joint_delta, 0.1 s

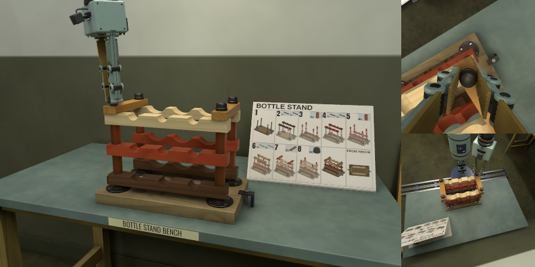R joints -5 30 121 -6 27 -132, 675 46 324, 5 -4 -100, 61 79 0, 31. Torso joints 238. Base. Camera -90 -447 412, 93 28 -23, 29 -96 0

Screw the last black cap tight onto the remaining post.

R499503497498506570490 B500500500
